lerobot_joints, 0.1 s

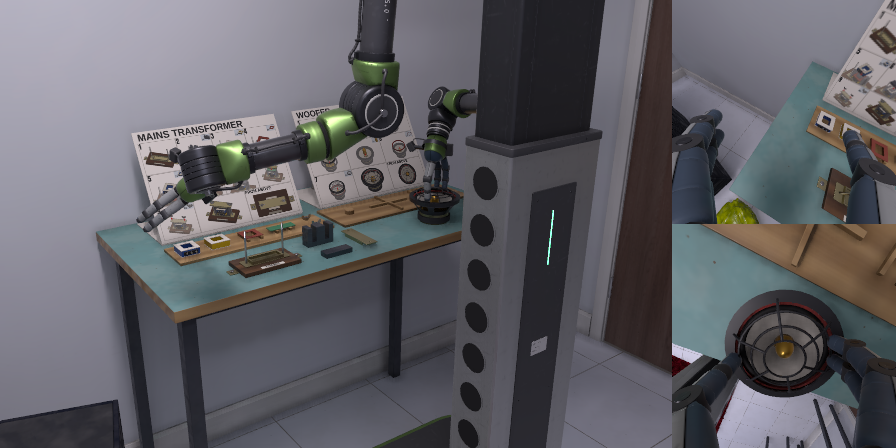R joints 5 -7 87 32 -104 56, 371 -189 88, 1 -1 -100, 51 -86 1, 94, tips 0 -56 145, 12 55 147, -12 55 147. L joints 78 -3 85 64 -98 19, 347 559 191, 74 27 -61, 41 -91 10, 126, tips 0 75 145, 12 -74 147, -12 -74 147. Torso joints 841. Base. Camera -975 1011 659, 78 -51 -35, -55 -84 -1
{"right_j1.pos": 4.9, "right_j2.pos": -6.7, "right_j3.pos": 87.2, "right_j4.pos": 32.3, "right_j5.pos": -103.5, "right_j6.pos": 55.8, "right_grip.pos": 75, "right_thumb_x.pos": 0.0, "right_thumb_y.pos": -56.2, "right_thumb_z.pos": 145.4, "right_index_x.pos": 11.5, "right_index_y.pos": 54.8, "right_index_z.pos": 146.9, "right_middle_x.pos": -11.5, "right_middle_y.pos": 55.1, "right_middle_z.pos": 146.6, "left_j1.pos": 78.4, "left_j2.pos": -3.4, "left_j3.pos": 85.5, "left_j4.pos": 64.5, "left_j5.pos": -98.2, "left_j6.pos": 18.7, "left_grip.pos": 100, "left_thumb_x.pos": 0.0, "left_thumb_y.pos": 75.2, "left_thumb_z.pos": 145.4, "left_index_x.pos": 11.5, "left_index_y.pos": -74.1, "left_index_z.pos": 146.5, "left_middle_x.pos": -11.5, "left_middle_y.pos": -74.1, "left_middle_z.pos": 146.5, "t1.pos": 840.8, "forward.pos": 0.0, "left.pos": 0.0, "turn_left.pos": 0.0}

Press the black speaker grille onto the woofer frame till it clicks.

{"right_j1.pos": 4.8, "right_j2.pos": -6.8, "right_j3.pos": 87.7, "right_j4.pos": 32.4, "right_j5.pos": -103.8, "right_j6.pos": 56.1, "right_grip.pos": 63, "right_thumb_x.pos": 0.0, "right_thumb_y.pos": -41.4, "right_thumb_z.pos": 146.2, "right_index_x.pos": 11.5, "right_index_y.pos": 44.5, "right_index_z.pos": 147.7, "right_middle_x.pos": -11.5, "right_middle_y.pos": 41.4, "right_middle_z.pos": 147.4, "left_j1.pos": 78.4, "left_j2.pos": -3.4, "left_j3.pos": 85.4, "left_j4.pos": 64.5, "left_j5.pos": -98.2, "left_j6.pos": 18.6, "left_grip.pos": 100, "left_thumb_x.pos": 0.0, "left_thumb_y.pos": 75.2, "left_thumb_z.pos": 145.4, "left_index_x.pos": 11.5, "left_index_y.pos": -74.1, "left_index_z.pos": 146.5, "left_middle_x.pos": -11.5, "left_middle_y.pos": -74.1, "left_middle_z.pos": 146.5, "t1.pos": 841.1, "forward.pos": 0.0, "left.pos": 0.0, "turn_left.pos": 0.0}
